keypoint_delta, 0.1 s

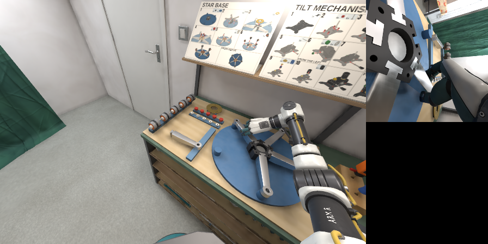R 373 529 505, -18 82 54, -96 -4 -27, 25, tips 11 27 124, 24 66 125, 7 67 125, -10 43 56, -22 42 51. Base. Head -13 35. Camera 608, 2 67 74, 100 -2 0

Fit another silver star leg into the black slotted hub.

R500501500487500496513501503t499500500i500499500m500499500r500499500l500500500
